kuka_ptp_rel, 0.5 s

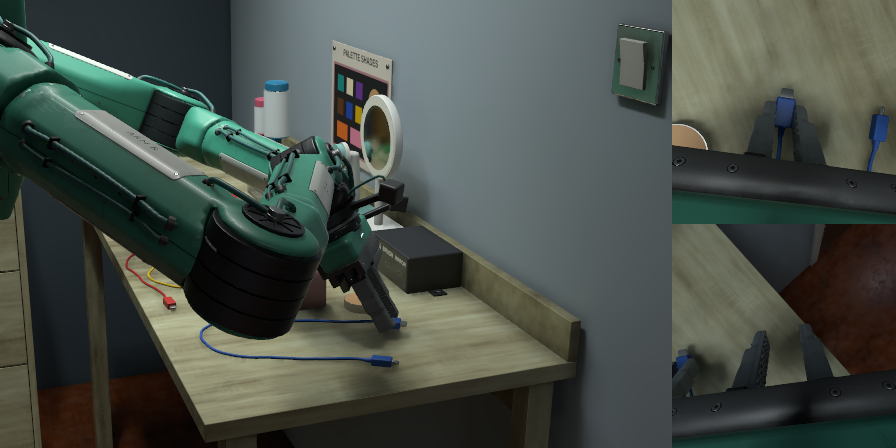R joints 52 61 -68 124 38 -94 98, 530 -343 93, 40 -31 -86, -62 -78 -1, 30. L joints 66 -4 -89 74 44 -66 47, 611 -214 27, 40 -28 -87, -59 -80 -1, 17. Torso joints 626. Base. Camera -63 -1341 578, 44 85 -30, 89 -46 2

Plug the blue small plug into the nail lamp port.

R: PTP_REL {A1 -1.27, A2 -7.46, A3 -2.44, A4 -3.16, A5 -4.33, A6 -2.15, A7 3.14}
L: PTP_REL {A1 2.89, A2 5.95, A3 1.56, A4 1.91, A5 4.64, A6 0.97, A7 -4.89}
L: GRIP(0.0)
